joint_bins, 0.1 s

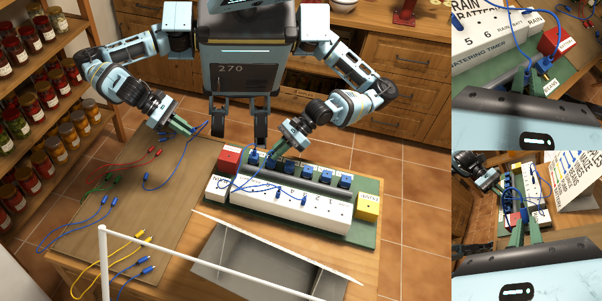R joints 95 69 -62 117 -64 49 -33, 489 -187 226, 28 81 -52, 95 -32 0, 13. L joints 75 52 -59 125 -111 50 1, 468 93 96, 34 -70 -63, -90 -44 0, 12. Torso joints 419. Base. Camera 1311 -75 1023, -68 0 -73, 0 100 1

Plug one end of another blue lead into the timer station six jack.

128 128 128 128 128 128 128 0 128 128 128 128 128 128 128 0 128 128 128 128
